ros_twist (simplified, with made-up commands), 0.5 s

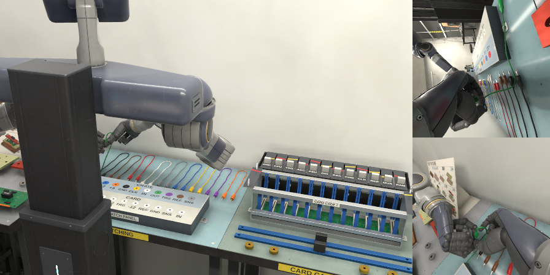R 480 249 128, -43 64 -64, 89 43 -16, 12, tips 15 28 124, 15 65 125, 6 44 75, -10 40 66, -21 39 60. L 471 257 100, 49 -62 -62, 78 62 0, 0, tips 18 -38 106, 19 -52 107, 6 -45 62, -10 -43 56, -22 -42 51. Base. Camera -829 -551 787, 88 28 -39, 31 -95 1

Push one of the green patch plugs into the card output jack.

right_twist: {linear: {x: -0.006, y: 0.008, z: 0.004}, angular: {x: 0.00, y: 0.00, z: 0.00}}
right_gripper: {position: 0.012}
right_thumb: {thumb_x: 0.000, thumb_y: 0.000, thumb_z: 0.000}
right_index: {index_x: 0.000, index_y: 0.000, index_z: 0.000}
right_middle: {middle_x: 0.000, middle_y: 0.000, middle_z: 0.000}
right_ring: {ring_x: 0.000, ring_y: 0.000, ring_z: 0.000}
right_little: {little_x: 0.000, little_y: 0.000, little_z: 0.000}
left_twist: {linear: {x: 0.000, y: 0.000, z: 0.000}, angular: {x: 0.00, y: 0.00, z: 0.00}}
left_gripper: {position: 0.000}
left_thumb: {thumb_x: 0.000, thumb_y: 0.000, thumb_z: 0.000}
left_index: {index_x: 0.000, index_y: 0.000, index_z: 0.000}
left_middle: {middle_x: 0.000, middle_y: 0.000, middle_z: 0.000}
left_ring: {ring_x: 0.000, ring_y: 0.000, ring_z: 0.000}
left_little: {little_x: 0.000, little_y: 0.000, little_z: 0.000}
cmd_vel: {linear: {x: 0.000, y: 0.000}, angular: {z: 0.000}}
